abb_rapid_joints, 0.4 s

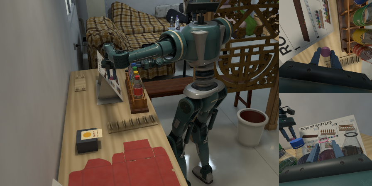R joints 47 8 -81 78 99 12 129, 495 202 205, 49 87 1, 87 -49 0, 41. L joints 66 85 -72 106 87 -86 -34, 380 449 218, -1 0 -100, -82 -57 0, 30. Torso joints 470. Base. Camera -1039 1226 971, 72 -51 -48, -59 -80 -4
T_ROB_R: MoveAbsJ [46.5,7.9,-81.4,78.3,99.2,11.8,128.6], vmax, fine, tool0;
T_ROB_R: g_MoveTo 40.7;
T_ROB_L: MoveAbsJ [66.4,85.0,-72.0,106.0,86.6,-85.6,-34.2], vmax, fine, tool0;
T_ROB_L: g_MoveTo 30.4;
Set_torso [470.0];
Set_base [0.0,0.0,0.0];

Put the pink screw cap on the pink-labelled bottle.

T_ROB_R: MoveAbsJ [46.4,7.9,-81.3,78.3,99.1,11.7,128.7], vmax, fine, tool0;
T_ROB_R: g_MoveTo 34.8;
T_ROB_L: MoveAbsJ [77.3,71.9,-71.2,105.2,88.2,-97.5,3.7], vmax, fine, tool0;
T_ROB_L: g_MoveTo 24.2;
Set_base [0.1,0.0,0.0];
